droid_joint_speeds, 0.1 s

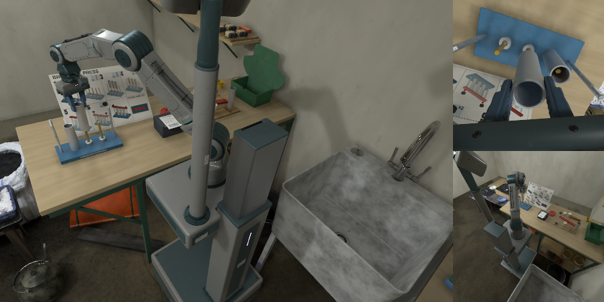R joints -39 40 -16 74 11 67 3, 589 297 229, 0 1 -100, -33 94 1, 38. Torso joints 551. Base. Camera -500 478 866, 54 -54 -65, -63 -77 11

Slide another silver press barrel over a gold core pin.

[0.02, 0.15, 0.05, 0.17, 0.03, -0.31, -0.02, 0.75, 0.000, 0.000, 0.000, 0.00]
